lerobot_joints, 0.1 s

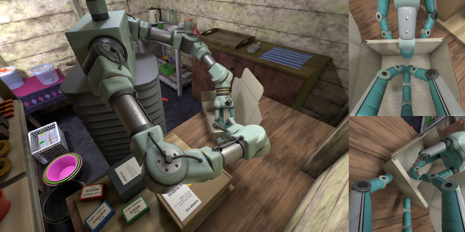R joints 47 65 -61 90 138 -73 4, 469 -296 877, 9 71 -70, 90 24 35, 71, tips 0 -43 147, 37 22 147, -37 22 147. L joints 74 -4 -102 67 115 -45 94, 477 -236 854, -8 -64 -76, -91 -27 32, 0, tips 0 7 146, 6 -5 147, -7 -5 147. Torso joints 396. Base. Camera 203 -729 1435, 6 73 -68, 99 -15 -6
{"right_j1.pos": 46.5, "right_j2.pos": 64.5, "right_j3.pos": -60.5, "right_j4.pos": 89.6, "right_j5.pos": 137.5, "right_j6.pos": -72.8, "right_j7.pos": 3.5, "right_grip.pos": 50, "right_thumb_x.pos": 0.0, "right_thumb_y.pos": -43.4, "right_thumb_z.pos": 147.1, "right_index_x.pos": 37.5, "right_index_y.pos": 21.6, "right_index_z.pos": 147.0, "right_middle_x.pos": -37.4, "right_middle_y.pos": 21.5, "right_middle_z.pos": 146.6, "left_j1.pos": 74.5, "left_j2.pos": -3.6, "left_j3.pos": -101.8, "left_j4.pos": 67.0, "left_j5.pos": 115.2, "left_j6.pos": -45.3, "left_j7.pos": 94.1, "left_grip.pos": 0, "left_thumb_x.pos": 0.0, "left_thumb_y.pos": 7.4, "left_thumb_z.pos": 145.6, "left_index_x.pos": 6.3, "left_index_y.pos": -5.0, "left_index_z.pos": 147.0, "left_middle_x.pos": -7.4, "left_middle_y.pos": -4.7, "left_middle_z.pos": 146.6, "t1.pos": 396.3, "forward.pos": 0.0, "left.pos": 0.0, "turn_left.pos": 0.0}

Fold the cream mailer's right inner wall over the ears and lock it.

{"right_j1.pos": 50.5, "right_j2.pos": 64.6, "right_j3.pos": -63.0, "right_j4.pos": 93.1, "right_j5.pos": 131.4, "right_j6.pos": -74.0, "right_j7.pos": 11.8, "right_grip.pos": 50, "right_thumb_x.pos": 0.0, "right_thumb_y.pos": -43.9, "right_thumb_z.pos": 147.1, "right_index_x.pos": 38.0, "right_index_y.pos": 21.5, "right_index_z.pos": 147.0, "right_middle_x.pos": -37.1, "right_middle_y.pos": 21.9, "right_middle_z.pos": 146.2, "left_j1.pos": 77.8, "left_j2.pos": 2.6, "left_j3.pos": -101.3, "left_j4.pos": 74.9, "left_j5.pos": 115.9, "left_j6.pos": -46.4, "left_j7.pos": 96.2, "left_grip.pos": 10, "left_thumb_x.pos": 0.0, "left_thumb_y.pos": 16.0, "left_thumb_z.pos": 145.7, "left_index_x.pos": 13.0, "left_index_y.pos": -8.9, "left_index_z.pos": 147.1, "left_middle_x.pos": -13.2, "left_middle_y.pos": -8.7, "left_middle_z.pos": 146.8, "t1.pos": 396.3, "forward.pos": -0.2, "left.pos": 0.1, "turn_left.pos": 0.0}
